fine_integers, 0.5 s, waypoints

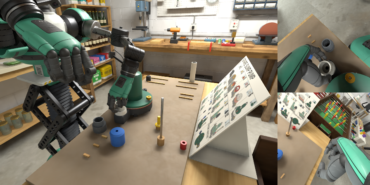R 536 -360 1124, 0 1 -100, 100 7 0, 14, tips 18 26 107, 17 68 108, 7 43 74, -10 41 66, -22 39 60. L 471 -91 920, -12 28 -95, 20 95 25, 45, tips 15 -16 124, 24 -77 125, 6 -77 125, -10 -40 66, -22 -39 60. Base. Camera 793 -582 1254, -38 82 -43, 91 41 -3
53572,-35964,112385,-21357,-22939,-59,1405,1760,2642,10661,1746,6767,10794,651,4327,7449,-998,4058,6595,-2171,3866,5966,47108,-9054,92038,-2753,-29545,-4012,4538,1472,-1640,12384,2371,-7667,12528,592,-7690,12531,-965,-4025,6560,-2165,-3893,5952,0,0,0

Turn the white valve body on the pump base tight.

53539,-35985,112413,-21362,-22943,-56,1433,1758,2650,10659,1764,6746,10789,654,4331,7373,-1005,4036,6552,-2150,3861,5966,47035,-9112,92119,3897,-28996,-3247,3972,1524,-1565,12397,2371,-6907,12529,591,-7092,12531,-965,-4025,6564,-2149,-3894,5964,-4,-3,0
